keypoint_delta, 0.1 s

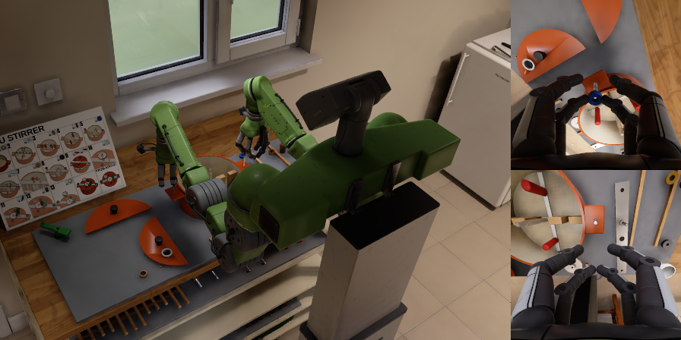R 71 1164 1436, 0 100 0, 82 0 57, 34, tips 18 -25 147, 18 25 147, -18 8 146, -18 -8 146. L -204 1193 1316, 0 100 0, -8 0 100, 37, tips 18 27 147, 18 -26 147, -18 -17 147, -18 16 147. Base. Camera 1367, 4 65 76, 100 -7 0

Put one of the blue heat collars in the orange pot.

R500500500504500503496500497t500500500i500500500m500501500r500500500 L500499500501501495500501504t500500500i500500500m500515494r500484494 B500500500
